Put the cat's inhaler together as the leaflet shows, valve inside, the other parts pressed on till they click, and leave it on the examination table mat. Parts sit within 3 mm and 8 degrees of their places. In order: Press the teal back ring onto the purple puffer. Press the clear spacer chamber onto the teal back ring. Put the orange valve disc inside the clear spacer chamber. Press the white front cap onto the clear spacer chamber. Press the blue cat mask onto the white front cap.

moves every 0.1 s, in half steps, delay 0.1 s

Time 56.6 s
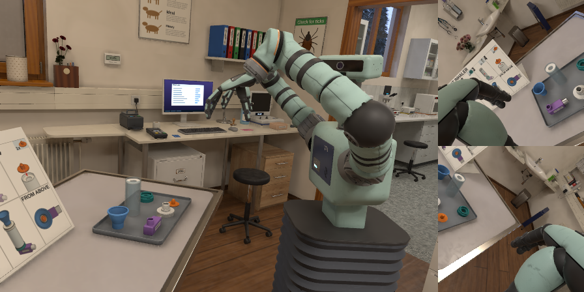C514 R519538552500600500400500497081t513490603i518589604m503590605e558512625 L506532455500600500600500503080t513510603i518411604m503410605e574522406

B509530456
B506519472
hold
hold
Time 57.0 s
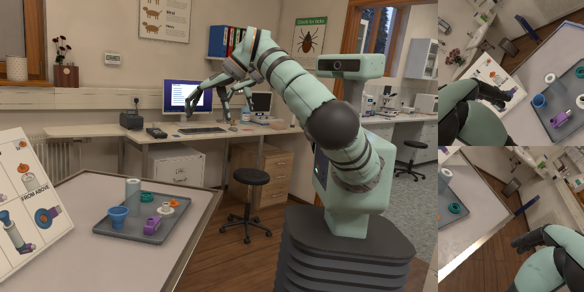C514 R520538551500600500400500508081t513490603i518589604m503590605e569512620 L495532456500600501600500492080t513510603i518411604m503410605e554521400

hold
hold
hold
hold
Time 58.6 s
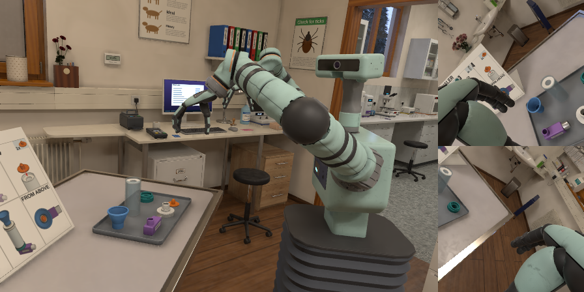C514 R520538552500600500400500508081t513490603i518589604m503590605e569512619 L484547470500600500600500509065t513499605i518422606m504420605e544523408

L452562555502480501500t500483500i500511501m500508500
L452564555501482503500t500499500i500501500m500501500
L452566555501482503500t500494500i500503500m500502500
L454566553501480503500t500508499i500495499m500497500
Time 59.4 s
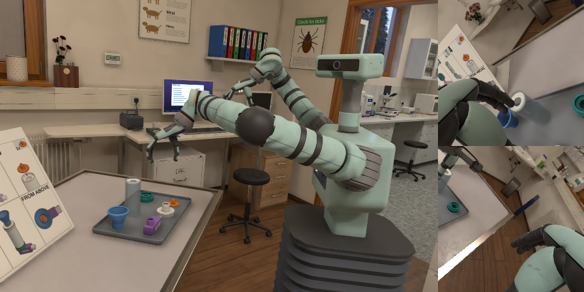C514 R520538552500600500400500508081t513490603i518589604m503590605e569512619 L462576494501600499593499537063t513498604i518423605m504423605e524533437

L453568551501480503500
L457568548501480503500
L463562543501482503500
L470554535501484503500
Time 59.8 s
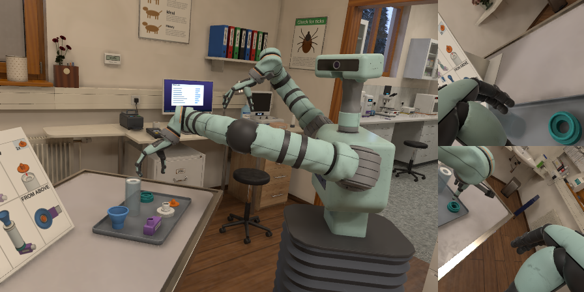C514 R520538552500600500400500508081t513490603i518589604m503590605e569512619 L452590504501600499587499549063t513499604i518423605m504423605e520543457

L481538521501488503500
L492526509501492503500
L497512501501496503500
hold
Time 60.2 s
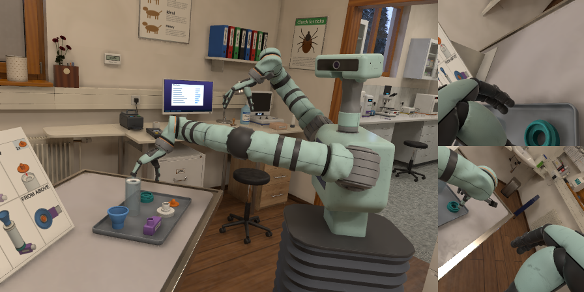C514 R520538553500600500400500508081t513490603i518589604m503590605e569512619 L447600509501600499582500558063t513499604i518423605m504423605e521552471

hold
hold
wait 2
L504496498
L508494495
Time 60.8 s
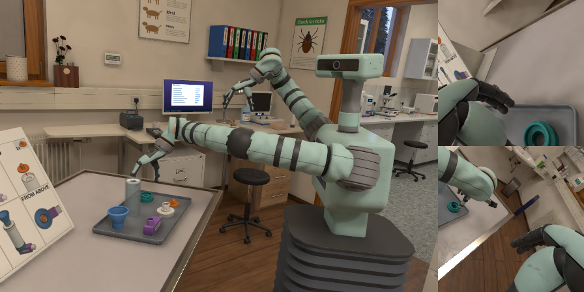C514 R520538553500600500400500508081t513490603i518589604m503590605e569512619 L447600509500600500582500558063t513499604i518423605m504423605e521552471

hold
hold
L502496497
hold
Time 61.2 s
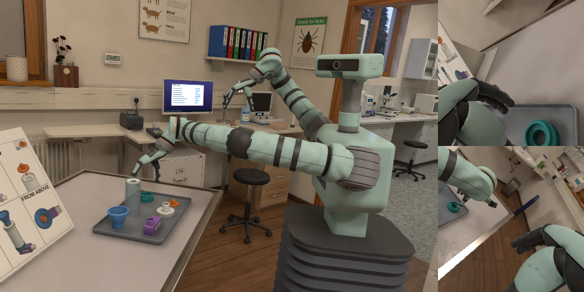C514 R520538552500600500400500508081t513490603i518589604m503590605e569512619 L447600509500600500582500558063t513499604i518423605m504423605e521552470

L504498498
L504506498
L503518495
L503532495
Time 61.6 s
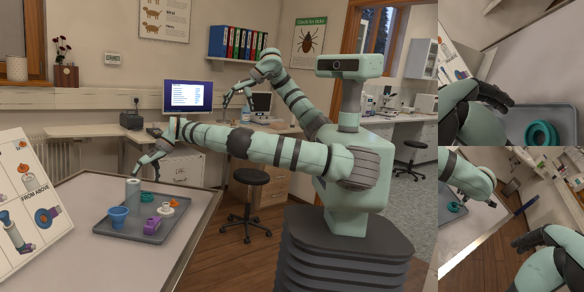C514 R520538553500600500400500508081t513490603i518589604m503590605e569512619 L447601509500600500582500558063t513499604i518423605m504423605e521552470

L505542496
L504540498
L504532498
L504522498
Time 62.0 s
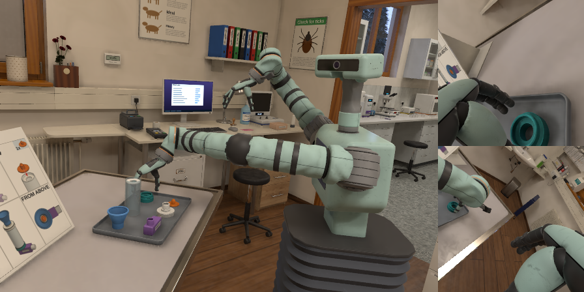C514 R520538552500600500400500508081t513490603i518589604m503590605e569512619 L447608509500600500582500558063t513499604i518423605m504423605e521557470

L505516496
hold
L502500497
hold
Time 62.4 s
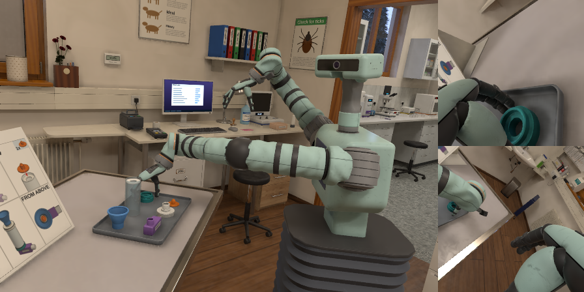C514 R520538553500600500400500508081t513490603i518589604m503590605e569512619 L447614509500600500582500558063t513499604i518423605m504423605e521559470

hold
Lt500496500i500503500m500503500
Lt500494500i500505500m500505500
Lt500494500i500505500m500505500
Lt500494500i500505500m500505500
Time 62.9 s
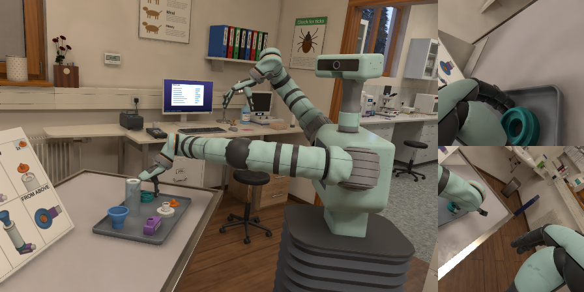C514 R520538552500600500400500508081t513490603i518589604m503590605e569512619 L447614509500600500582500558060t513497604i518424605m504424605e521559471

Lt500495500i500505500m500505500
L504496498t500495500i500505500m500505500
Lt500495500i500505500m500505500
Lt500499500i500501500m500501500
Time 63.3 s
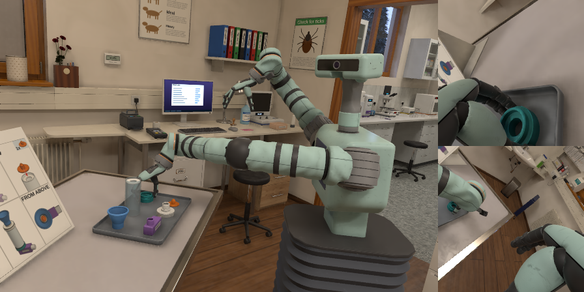C514 R520538552500600500400500508081t513490603i518589604m503590605e569512619 L447614509500600500582500558048t513491604i518430605m504430605e521559471

Lt501486498i500508499m500504499
Lt502473494i499516497m500508498
L504494498t503465490i499522495m500511497
L504482498t502467491
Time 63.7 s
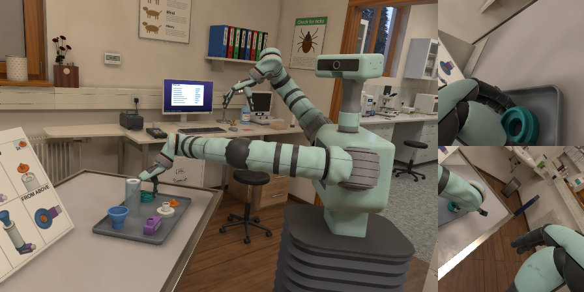C514 R520538552500600500400500508081t513490603i518589604m503590605e569512619 L447614509500600500582500558043t513488604i518432605m503432605e521559471

L502468497t503466490i500523495m500513497
L503448495500506500500
L505430492500514500500m501513497
L507416485500520500500
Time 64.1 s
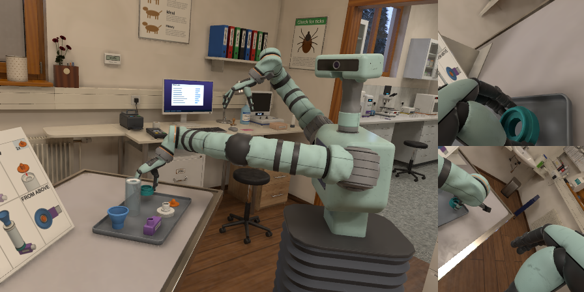C514 R520538553500600499400500508081t513490603i518589604m503590605e569512619 L447605509500600500583500555042t513488604i519433605m503433605e520556469

L509410475500524500500e497448446
L512410463500526500500e501448432
L517420449501526498500e503458421
L520434432501526498500e508470407
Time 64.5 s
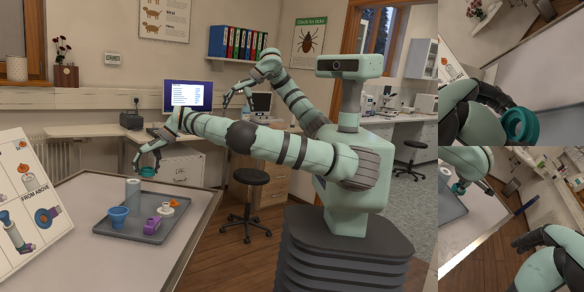C514 R520538553500600499400500508081t513490603i518589604m503590605e569512619 L449587503499600499592501539042t513488604i519433605m504433605e520545456

L523452420501526498500e513482399
L524472411499526497500e521492397
L526490408498526499500
L526506408500526500500
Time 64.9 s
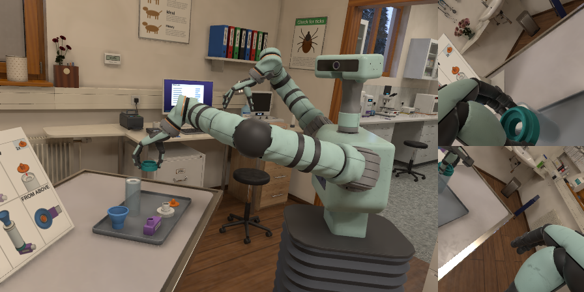C514 R520538552500600499400500508081t513490603i518589604m503590605e569512619 L454578485499600499598501520042t513488604i519433605m504433605e523539434

L525518409501526498500
L526528412499526497500
L523536417499526497500
L520540429501526498500
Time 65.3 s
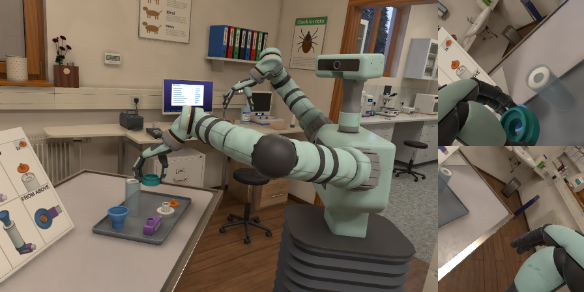C514 R520538552500600500400500508081t513490603i518589604m503590605e569512619 L459584466499600499600501500042t513488604i519433605m504433605e532543412

L518540443500522500500
L513530465498516499500
L508520484498512499500
L503508495
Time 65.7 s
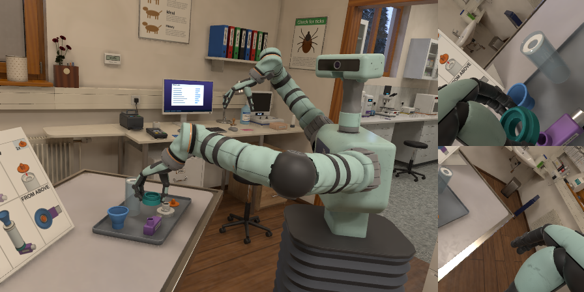C514 R520538552500600500400500508081t513490603i518589604m503590605e569512619 L462592455499600499599500485042t513488604i519433605m504433605e540548401

hold
hold
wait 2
Lt504465489
L502498501
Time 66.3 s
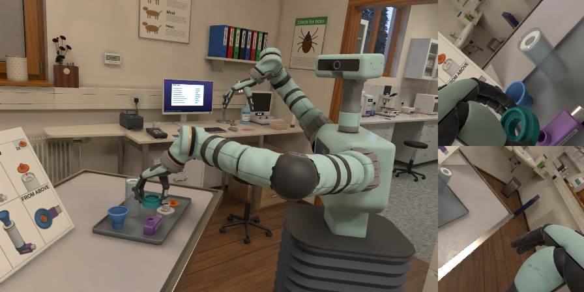C514 R520538552500600500400500508081t513490603i518589604m503590605e569512619 L462592455499600499599500483042t513488604i519433605m504433605e540549400

L502498504
hold
hold
L502498501
L503506499501500498500
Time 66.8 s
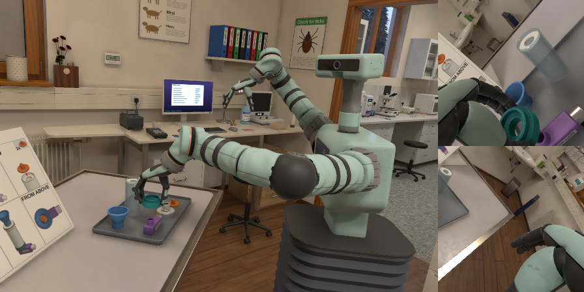C514 R520538552500600500400500508081t513490603i518589604m503590605e569512619 L462593455499600499599500483042t513488604i519433605m504433605e540549401

L501518498
L501530498
L500536500503500499500
L502530501
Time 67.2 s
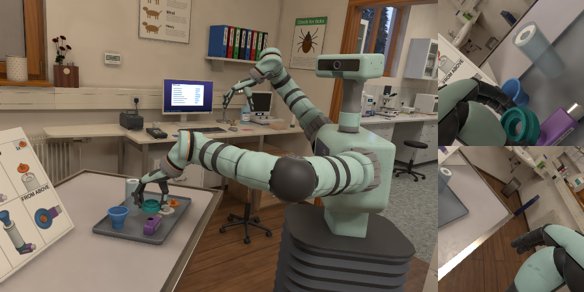C514 R520538552500600500400500508081t513490603i518589604m503590605e569512619 L462597455500600499599500483042t513488604i519433605m504433605e540551401

L502522501
L503516502
L504514500
L504512500
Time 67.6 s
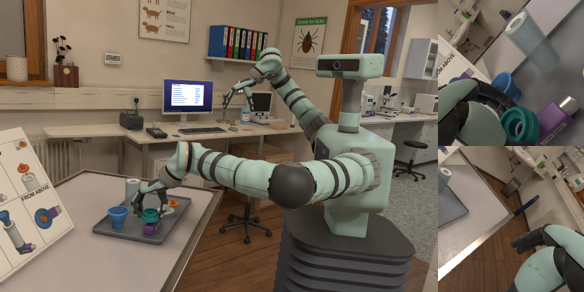C514 R520538552500600500400500508081t513490603i518589604m503590605e569512619 L462603455501600501599499483042t513488604i519433605m504433605e539554400

L502512501
L502512501t505465489i498523494
L503510499
L503508499
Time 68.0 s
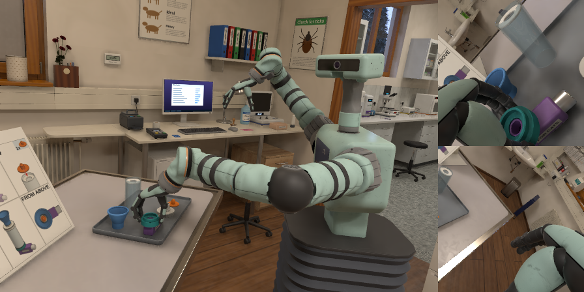C514 R520538552500600500400500508081t513490603i518589604m503590605e569512619 L462606455501600501599499483042t513488604i519433605m504433605e539556400

L502510501
L502510501
hold
hold
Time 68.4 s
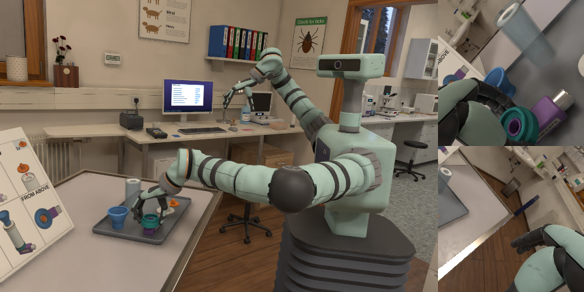C514 R521538552500600500400500508081t513490603i518589604m503590605e569512619 L462607455500600501599500483042t513488604i518433605m503433605e539557401

L503502499
R500498500 L503492499
L503482499
L503472499
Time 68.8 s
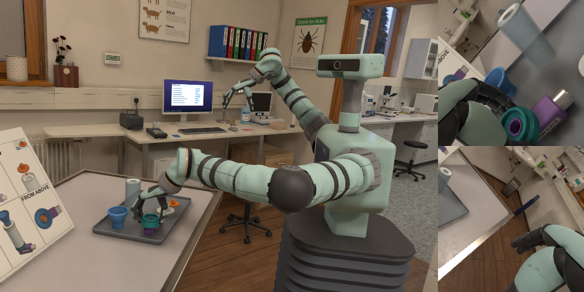C514 R520538552500600500400500508081t513490603i518589604m503590605e569512619 L462607455501600501599499483042t515488605i518433605m503433605e539556400

L504470500
L503472502
L503482502
L502492501
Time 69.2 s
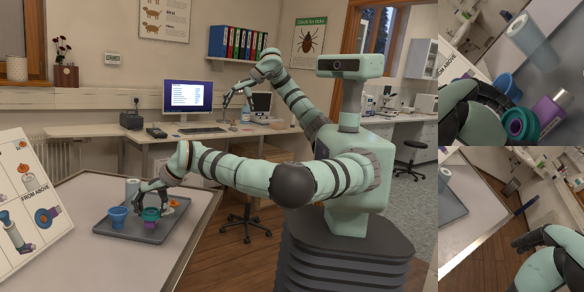C514 R520538552500600500400500508081t513490603i518589604m503590605e569512619 L462602455501600501599499483042t515488605i518433605m503433605e540554400

Lt501465489m501511498
hold
hold
hold
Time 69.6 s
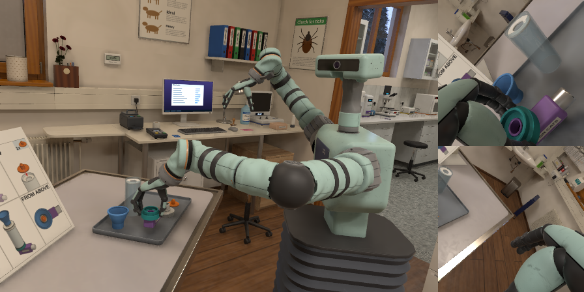C514 R520538552500600500400500508081t513490603i518589604m503590605e569512619 L462601455501600501599499483042t514488605i518433605m504433605e540554400

hold
L500494488
L496490473
L493486452
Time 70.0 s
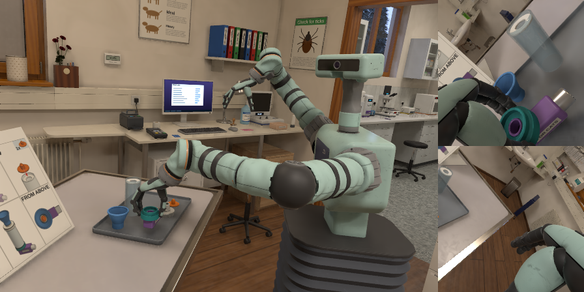C514 R520538552500600500400500508081t513490603i518589604m503590605e569512619 L462601453501600501599499483042t514488605i518433605m504433605e540554400

L490484434e518488483
L488484423498500499500
L486486419
L485494416
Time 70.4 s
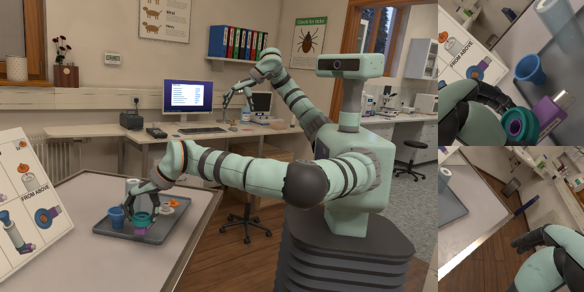C514 R520538552500600500400500508081t513490603i518589604m503590605e569512619 L459598438501600500599499483042t513488605i518433605m504433605e544552396

L486502419
L487516427
L490530441
L497532465
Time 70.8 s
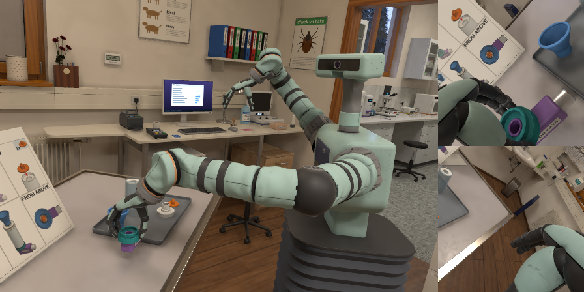C514 R520538552500600500400500508081t513490603i518589604m503590605e569512619 L455601421502600500599498483042t513488605i518433605m504433605e547553393

L501528487
L501520498
L501510503
L502504504
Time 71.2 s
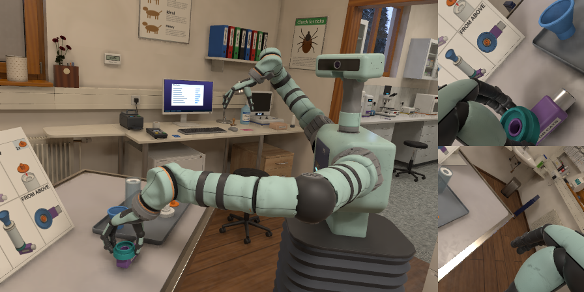C514 R520538552500600500400500508081t513490603i518589604m503590605e569512619 L455607418501600500599499483042t513488605i518433605m504433605e548556393

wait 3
Lt501481497i499512499m500506499
Lt500499500i500501500m500501500
Lt500501500i500499500m500499500
Lt500501500i500499500m500498500
Lt500501500i500498500m500498500
Lt500502500i500498500m500497500
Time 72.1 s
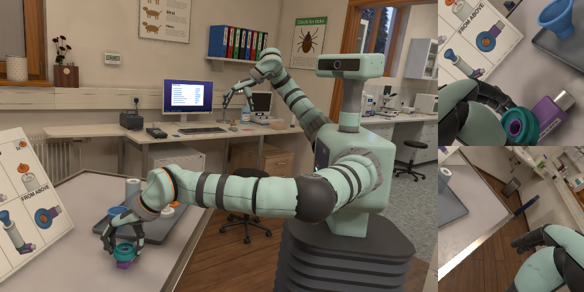C514 R520538552500600500400500508081t513490603i518589604m503590605e569512619 L455608418501600500599499483048t513491605i518431605m504430605e547557393

Lt500509499i500492500m500492500
Lt500511499i500489500m500489500
Lt500508500i500492500m500493500
Lt500503500i500498500m500498500
hold
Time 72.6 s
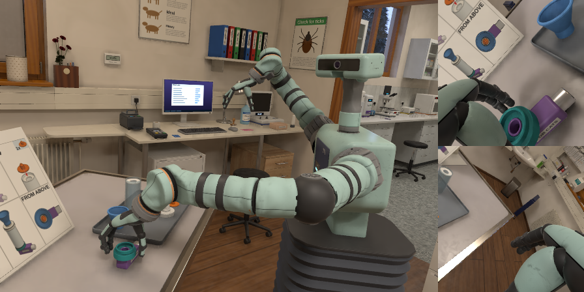C514 R520538552500600500400500508081t513490603i518589604m503590605e569512619 L455608418501600500599499483067t513501604i518421605m504421606e547557393

Lt500499500
L504490500
L504478500
L501462506
L500448512
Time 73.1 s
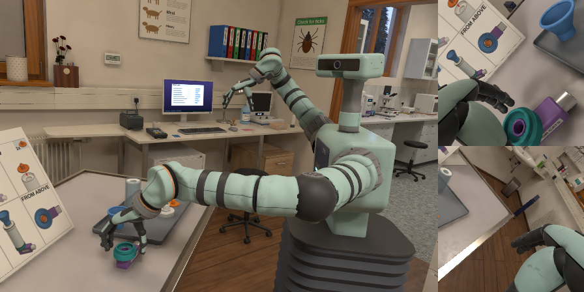C514 R520538552500600500400500508081t513490603i518589604m503590605e569512619 L455605418501600500599499483066t513501604i518422605m504421606e548556393

L497442531
L491446561
L489452583
L487460594
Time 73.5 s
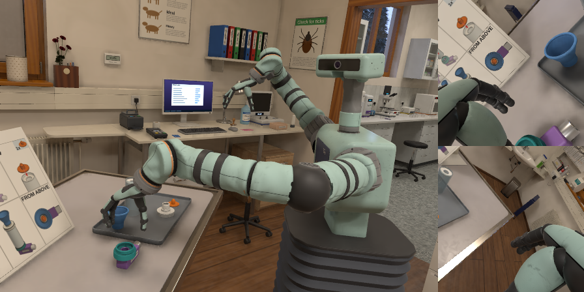C514 R520538552500600500400500508081t513490603i518589604m503590605e569512619 L453595425501600500599499483066t513501604i518422605m504421606e545552395

L485466597e458486547
L484468599e456486553
L486470598501500503500e457488556
L486472598e459492559
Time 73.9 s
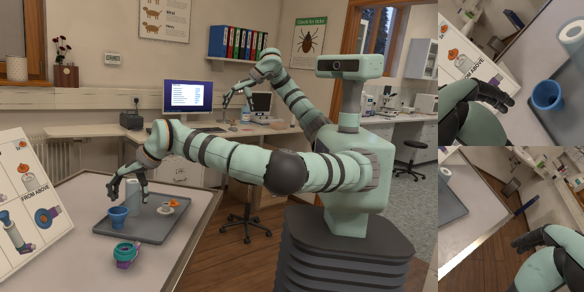C514 R520538552500600500400500508081t513490603i518589604m503590605e569512619 L449588448501600500599499484066t513501604i518422605m504421606e536549405

L485474600e458490568
L485478600
L487480594
L487482582
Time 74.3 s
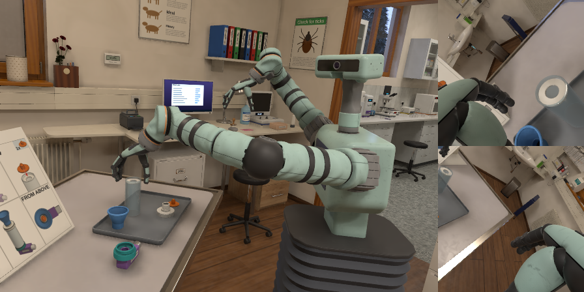C514 R520538552500600500400500508081t513490603i518589604m503590605e569512619 L445583470501600500599499484066t513501604i518422605m504421606e527547419

L491486566
L496490543
L499492523
L502494508
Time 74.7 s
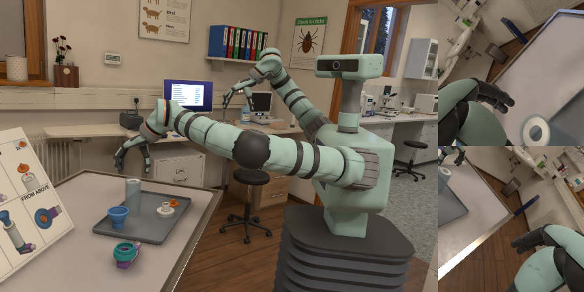C514 R520538552500600500400500508081t513490603i518589604m503590605e569512619 L443581483501600500599499484066t513501604i518422605m504421606e523546431

hold
L504498498499500502500
L503498499
hold
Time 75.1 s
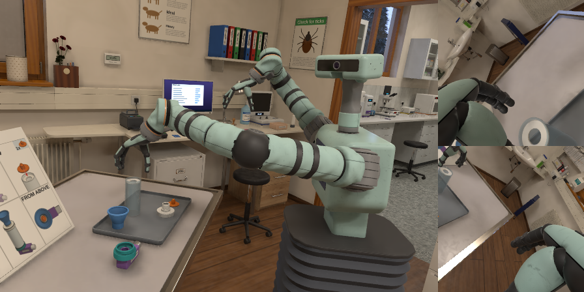C514 R520538552500600500400500508081t513490603i518589604m503590605e569512619 L443581483500600500599500483066t513501604i518422605m504421606e522546432

L503502499t500498500m500501500
L504512498
L502524497t500499500
L503538495
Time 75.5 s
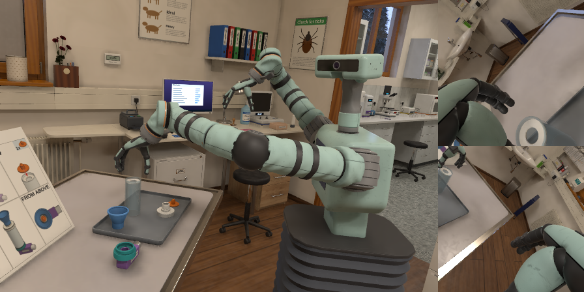C514 R520538552500600500400500508081t513490603i518589604m503590605e569512619 L442583483500600499599500483065t513499604i518422605m504422606e522546432

L504544498
L504538498
L503530499
L503522499
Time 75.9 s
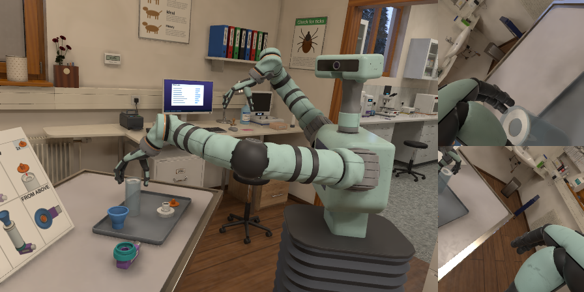C514 R520538552500600500400500508081t513490603i518589604m503590605e569512619 L443592483500600499599500484064t513499604i518422605m504422606e522551430

L503514499
hold
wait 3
Lt500496500i500502500m500502500
Lt500494500i500504500m500505500
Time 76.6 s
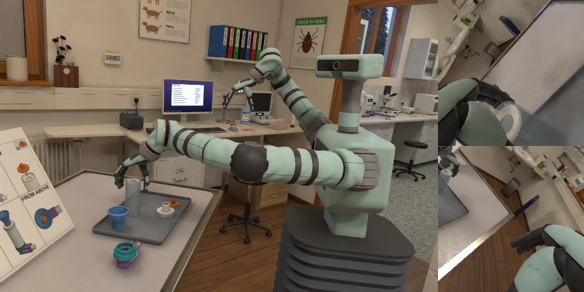C514 R520538552500600500400500508081t513490603i518589604m503590605e569512619 L443595483500600499599500483064t513499604i518422605m504422606e522553430

Lt500494500i500504500
Lt499494500i500504500m500505500
Lt499495500i500505500m500505500
Lt500495500m500505500
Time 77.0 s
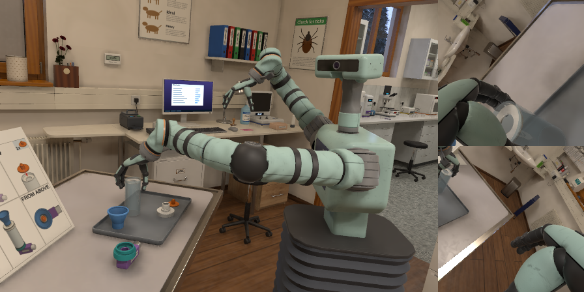C514 R520538552500600500400500508081t513490603i518589604m503590605e569512619 L443595483500600499599500483052t513492604i518427605m504428606e522553430

Lt500495500i500505500m500505500
Li500505500m500505500
Lt500501500i500505500m500506500
Li500502500m500500499
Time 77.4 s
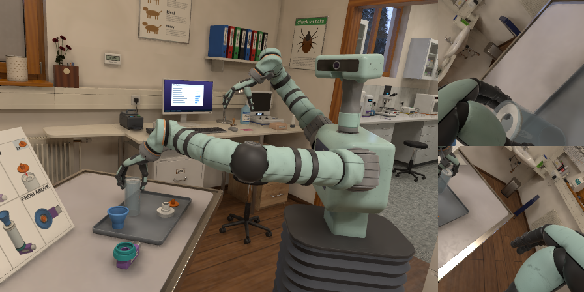C514 R520538552500600500400500508081t513490603i518589604m503590605e569512619 L443595483500600499599500483044t513489604i518432605m504433606e522553430

Lt501489499i499505499m500503499
Lt501477496i499510498m500505498
L503494499t502470493i499516497m500509498
L503482499t502473493
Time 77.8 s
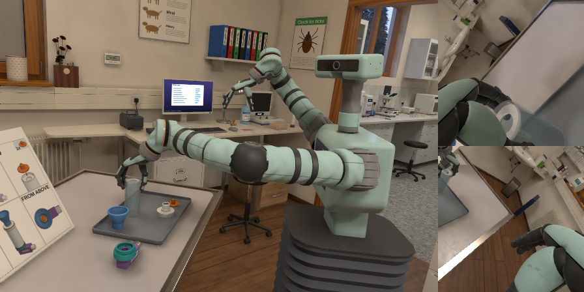C514 R520538552500600500400500508081t513490603i518589604m503590605e569512619 L443595483500600499599500483041t513487604i518433605m503434605e522553430

L503468499t502473493i500518497m500511498
L504448493
L508430481500498500500m501512497
L512426460500496500500e514460478
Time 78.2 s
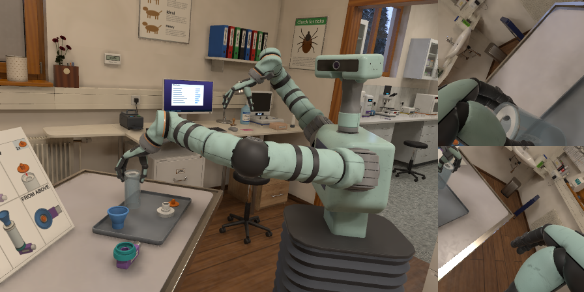C514 R520538552500600500400500508081t513490603i518589604m503590605e569512619 L443587482500600499599500484039t513486604i519435605m503434606e522550430

L514432438
L517446418500498500500
L519464408500496500500
L520478403
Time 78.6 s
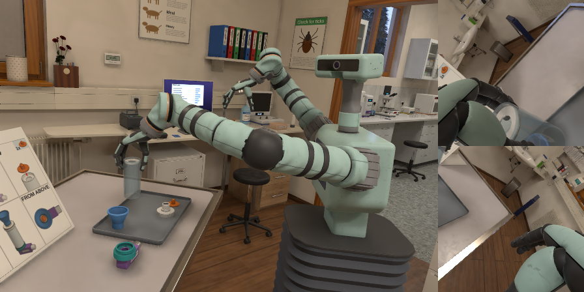C514 R520538552500600500400500508081t513490603i518589604m503590605e569512619 L446574467499600500599500486039t513487604i519435605m503434605e527543421

L520486403500496500500
L520494403
L521498404498498499500
L521502404498496499500
